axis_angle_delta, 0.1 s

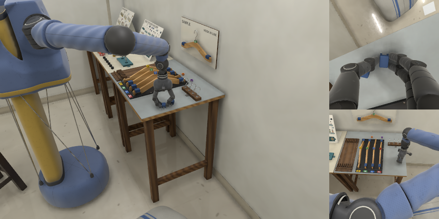R 653 -442 843, -1 0 -100, -91 41 0, 21, tips 0 -23 177, 15 21 179, -15 21 178. Base. Camera 152 -1672 1651, 32 78 -54, 91 -40 -4

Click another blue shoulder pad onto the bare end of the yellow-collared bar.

position: 0.0 0.0 0.0; gripper: 0.5; thumb: 0.0 1.1 -0.5; index: 0.0 -0.7 -0.3; middle: 0.0 -0.8 -0.3
base: 0.0 0.0 0.0
